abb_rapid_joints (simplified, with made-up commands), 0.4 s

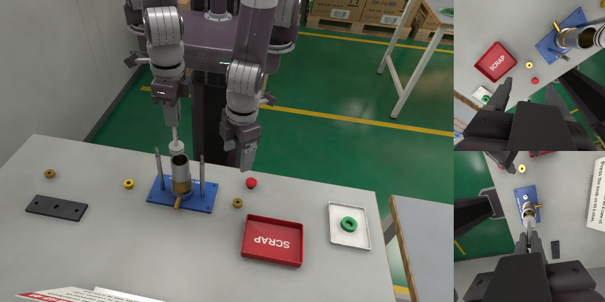R joints -28 22 17 103 0 38 -63, 396 -12 1123, -1 0 -100, 100 -1 -1, 11. L joints -6 27 22 108 -1 22 -43, 411 151 1049, 0 1 -100, -77 -64 0, 70. Torso joints 868. Base. Camera 935 196 1596, -69 -10 -71, -18 98 5
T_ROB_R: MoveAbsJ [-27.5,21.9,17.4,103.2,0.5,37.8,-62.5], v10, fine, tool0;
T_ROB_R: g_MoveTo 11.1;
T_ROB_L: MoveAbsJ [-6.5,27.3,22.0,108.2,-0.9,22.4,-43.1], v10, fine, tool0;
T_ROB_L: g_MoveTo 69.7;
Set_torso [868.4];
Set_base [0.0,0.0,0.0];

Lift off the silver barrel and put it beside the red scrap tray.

T_ROB_R: MoveAbsJ [-16.1,15.8,18.3,108.9,0.1,37.2,-69.3], v200, fine, tool0;
T_ROB_R: g_MoveTo 0.0;
T_ROB_L: MoveAbsJ [-20.5,29.7,21.5,104.9,0.0,23.9,-30.1], v300, fine, tool0;
